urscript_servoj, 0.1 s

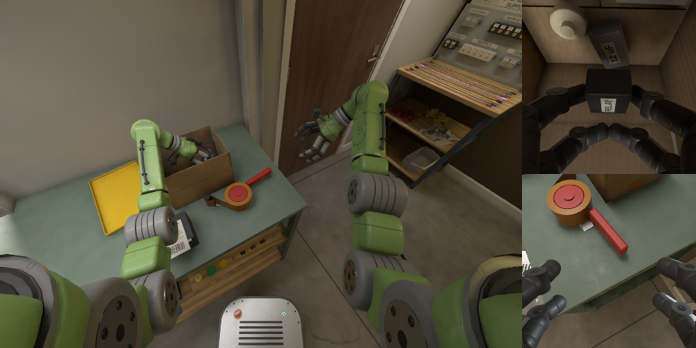R joints 12 30 60 19 105 -150 63, 617 -152 1061, -3 64 -77, 100 5 0, 85, tips 19 -50 147, 18 50 146, -18 50 146, -18 -50 146. L joints 18 17 48 43 79 -118 -119, 659 216 967, 32 -56 -76, 86 51 0, 30, tips 19 22 146, 18 -24 146, -18 -6 141, -18 7 141. Torso joints 715. Base. Head 0 52. Camera 110 0 1554, 61 0 -79, 0 -100 0
servoj([0.2116, 0.5272, 1.0454, 0.3245, 1.8259, -2.6187, 1.0950]) # right
rq_move(84) # right
set_thumb([0.019, -0.050, 0.147]) # right
set_index([0.018, 0.050, 0.146]) # right
set_middle([-0.018, 0.050, 0.146]) # right
set_ring([-0.018, -0.050, 0.146]) # right
servoj([0.3096, 0.2999, 0.8302, 0.7545, 1.3800, -2.0593, -2.0766]) # left
rq_move(194) # left
set_thumb([0.019, 0.022, 0.146]) # left
set_index([0.018, -0.024, 0.146]) # left
set_middle([-0.018, -0.006, 0.141]) # left
set_ring([-0.018, 0.007, 0.141]) # left
set_torso([0.715])
set_base([0.000, 0.000, 0.0000])
set_head([-0.0013, 0.9084])

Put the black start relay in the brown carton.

rq_move(83) # right
set_thumb([0.018, -0.050, 0.146]) # right
set_index([0.018, 0.051, 0.146]) # right
set_ring([-0.018, -0.051, 0.146]) # right
servoj([0.2917, 0.3062, 0.7523, 0.7625, 1.3179, -1.9606, -2.1550]) # left
rq_move(223) # left
set_thumb([0.019, 0.007, 0.141]) # left
set_index([0.018, -0.003, 0.139]) # left
set_middle([-0.018, -0.004, 0.140]) # left
set_ring([-0.018, 0.004, 0.140]) # left
set_head([-0.0042, 0.9074])
